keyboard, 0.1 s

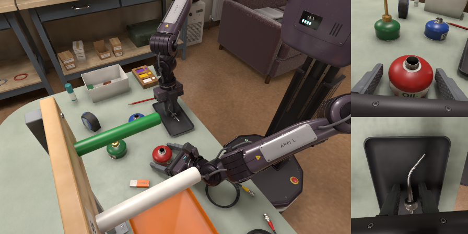R -16 650 647, 9 98 -15, 87 0 50, 30. L -43 646 426, -77 37 51, 56 0 83, 88. Camera 668, 0 73 69, 100 -1 0

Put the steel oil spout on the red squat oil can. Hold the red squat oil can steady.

R> x27 L> x40
